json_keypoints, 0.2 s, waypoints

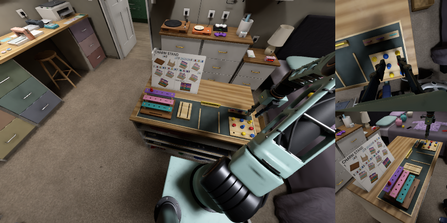R 497 -296 126, 0 0 -100, 0 -100 0, 40. Base. Camera -11 151 731, 55 13 -83, 23 -97 0
{"arm": {"points": [497.2, -296.0, 246.4, 497.0, -265.4, 126.5, 496.9, -325.6, 126.2]}, "base": [0.0, 0.0, 0.000]}

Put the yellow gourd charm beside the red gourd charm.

{"arm": {"points": [494.5, -320.4, 208.4, 494.8, -290.6, 88.3, 494.6, -350.8, 88.5]}, "base": [0.1, 0.1, 0.000]}
